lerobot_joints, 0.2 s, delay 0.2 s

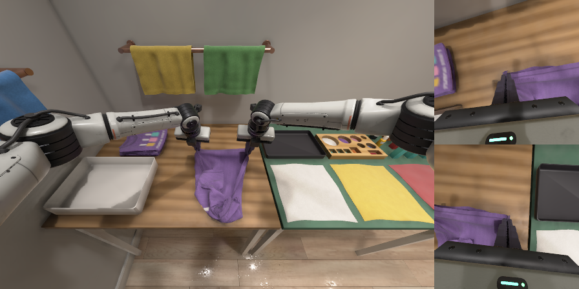R joints 92 24 -112 78 -98 61 65, 601 -140 851, 28 0 -96, -10 -99 -3, 3. L joints 83 18 -100 71 68 -65 -125, 629 93 844, 37 0 -93, -10 -99 -4, 3. Torso joints 372. Base. Head 0 45. Camera 152 0 1343, 71 0 -71, 0 -100 0
{"right_j1.pos": 92.4, "right_j2.pos": 24.1, "right_j3.pos": -112.2, "right_j4.pos": 78.3, "right_j5.pos": -98.1, "right_j6.pos": 60.7, "right_j7.pos": 64.7, "right_grip.pos": 2, "left_j1.pos": 83.0, "left_j2.pos": 18.0, "left_j3.pos": -100.0, "left_j4.pos": 71.4, "left_j5.pos": 68.3, "left_j6.pos": -64.8, "left_j7.pos": -125.3, "left_grip.pos": 2, "t1.pos": 371.9, "forward.pos": 0.0, "left.pos": 0.0, "turn_left.pos": 0.0, "pan.pos": 0.1, "tilt.pos": 45.1}

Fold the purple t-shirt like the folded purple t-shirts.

{"right_j1.pos": 97.0, "right_j2.pos": 25.4, "right_j3.pos": -112.1, "right_j4.pos": 85.1, "right_j5.pos": -101.3, "right_j6.pos": 61.9, "right_j7.pos": 67.3, "right_grip.pos": 3, "left_j1.pos": 88.5, "left_j2.pos": 25.9, "left_j3.pos": -100.1, "left_j4.pos": 84.8, "left_j5.pos": 68.8, "left_j6.pos": -68.4, "left_j7.pos": -117.1, "left_grip.pos": 0, "t1.pos": 371.2, "forward.pos": 0.1, "left.pos": 0.0, "turn_left.pos": 0.0, "pan.pos": 0.1, "tilt.pos": 45.1}
